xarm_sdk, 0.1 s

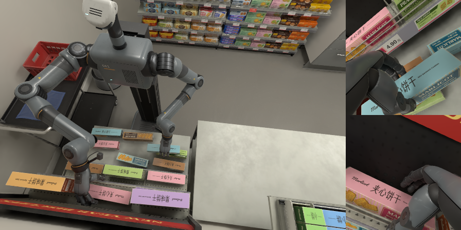R 687 40 440, 13 28 -95, 99 0 14, 80, tips 17 -2 124, 28 94 125, 6 94 125, -17 94 121. L 373 259 134, -12 -6 -99, -99 -8 13, 45, tips 17 -15 123, 26 -77 124, 6 -76 124, -15 -76 121. Base. Camera 662 366 1254, -44 -7 -89, -18 98 1
right.set_servo_cartesian([687.3, 39.7, 440.0, 171.9, -16.3, 92.6])
right.set_gripper_position(707)
right.move_thumb(17.4, -2.3, 123.9)
right.move_index(27.9, 94.1, 125.2)
right.move_middle(5.6, 94.1, 124.7)
right.move_ring(-16.9, 94.5, 120.8)
left.set_servo_cartesian([373.3, 258.6, 134.0, 172.8, -3.0, -85.2])
left.set_gripper_position(402)
left.move_thumb(17.4, -14.7, 123.5)
left.move_index(26.3, -76.8, 124.4)
left.move_middle(5.6, -76.4, 124.4)
left.move_ring(-15.2, -76.4, 120.5)
base.move(0.0, 0.0, 0.0)

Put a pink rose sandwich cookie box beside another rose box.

right.set_servo_cartesian([686.6, 39.2, 426.8, 171.8, -16.4, 92.6])
right.set_gripper_position(659)
right.move_thumb(17.4, 3.7, 124.9)
right.move_index(27.9, 90.1, 125.2)
right.move_middle(5.6, 92.1, 124.7)
right.move_ring(-17.3, 94.4, 120.9)
left.set_servo_cartesian([373.1, 258.4, 134.4, 172.8, -3.0, -85.2])
left.set_gripper_position(270)
left.move_thumb(18.7, -30.7, 121.4)
left.move_index(25.4, -68.6, 123.3)
left.move_middle(5.6, -69.7, 122.6)
left.move_ring(-15.3, -74.8, 120.3)
